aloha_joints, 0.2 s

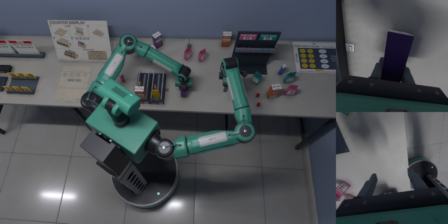R joints 102 49 -89 93 -82 100 -75, 618 -304 223, -1 -1 -100, -87 -49 1, 76. L joints 101 7 -111 92 -80 70 -69, 541 -60 44, 1 1 -100, 48 -87 -1, 37. Torso joints 603. Base. Camera -192 -545 1658, 30 27 -91, 56 -83 -6
[1.756, 0.124, -1.945, 1.613, -1.404, 1.228, -1.209, 0.34, 1.774, 0.862, -1.549, 1.622, -1.433, 1.749, -1.311, 0.69, 0.603, 0.000, 0.000, 0.000]

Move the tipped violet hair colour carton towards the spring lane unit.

[1.726, 0.117, -1.970, 1.607, -1.434, 1.198, -1.201, 0.31, 1.775, 0.863, -1.549, 1.622, -1.433, 1.750, -1.311, 0.69, 0.603, 0.000, 0.000, 0.000]
